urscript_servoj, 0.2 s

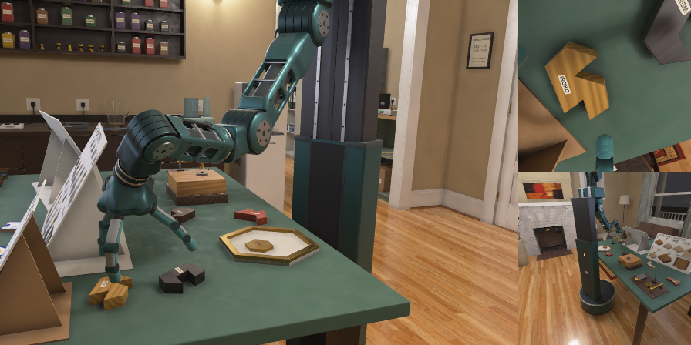R joints -8 39 61 -41 -102 -93, 584 -4 67, 0 0 -100, -3 100 0, 148, tips 0 -79 153, 98 56 135, -50 29 153. Torso joints 712. Base. Camera 1016 646 386, -76 -62 -20, -64 77 3
servoj([-0.1327, 0.6830, 1.0725, -0.7132, -1.7753, -1.6169])
rq_move(0)
set_thumb([0.000, -0.079, 0.153])
set_index([0.098, 0.056, 0.135])
set_middle([-0.050, 0.029, 0.153])
set_torso([0.712])
set_base([0.000, 0.000, 0.0000])

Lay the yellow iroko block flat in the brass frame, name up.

servoj([-0.1371, 0.7041, 0.9405, -0.7016, -1.6850, -1.5503])
set_index([0.098, 0.057, 0.134])
set_base([0.000, 0.000, 0.0002])
